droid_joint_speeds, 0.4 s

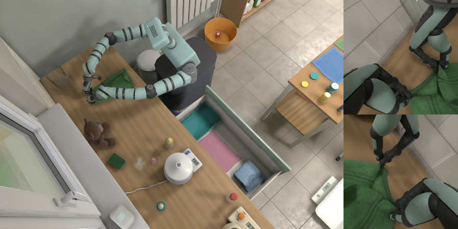R joints 110 43 -70 58 104 -78 45, 746 -108 272, -8 1 -100, 95 31 -7, 0, tips 13 31 105, 18 43 106, 5 43 105. L joints 120 29 -85 41 118 -62 36, 759 -15 295, -3 -17 -99, -92 38 -4, 0, tips 10 -36 101, 19 -40 105, 3 -41 105. Torso joints 97. Base. Camera 732 912 1883, -20 -32 -93, -82 57 -1

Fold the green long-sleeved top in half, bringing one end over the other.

[0.04, 0.03, 0.01, 0.05, 0.03, -0.06, 0.05, 1.00, 0.000, 0.000, 0.000, 0.000, 0.000, 0.000, 0.002, -0.003, -0.002, 0.03, 0.05, -0.01, 0.09, -0.01, -0.02, 0.07, 0.99, 0.000, 0.000, 0.000, 0.000, 0.000, 0.000, 0.000, 0.000, 0.000, 0.000, 0.000, 0.000, 0.000]
